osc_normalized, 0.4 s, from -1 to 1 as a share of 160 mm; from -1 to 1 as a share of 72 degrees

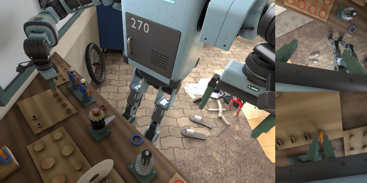R 412 -296 883, 0 0 -100, -14 -99 0, 13. L 307 380 1149, 0 0 -100, 0 -100 0, 110. Base. Camera 626 336 1427, -60 -40 -69, -62 78 8

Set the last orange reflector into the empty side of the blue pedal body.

[0.001, -0.002, -0.001, 0.000, 0.000, 0.000, 1.00, 0.000, 0.000, 0.000, 0.000, 0.000, 0.000, -1.00, 0.000, 0.000, 0.000]
